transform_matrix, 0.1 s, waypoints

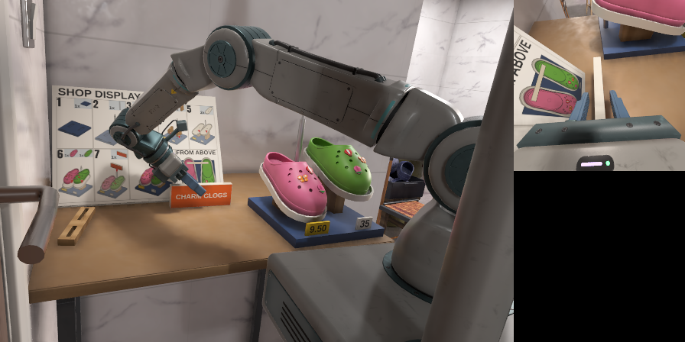R 622 220 850, 4 -74 -67, -100 -6 1, 38. Camera -249 419 1159, 89 -36 -27, -35 -93 11
matrix: 0.044 -0.998 0.042 0.622 -0.665 -0.061 -0.744 0.220 0.745 0.005 -0.667 0.850; gripper: 0.038

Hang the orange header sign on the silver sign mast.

matrix: 0.044 -0.998 0.041 0.622 -0.665 -0.060 -0.744 0.220 0.745 0.005 -0.667 0.850; gripper: 0.000
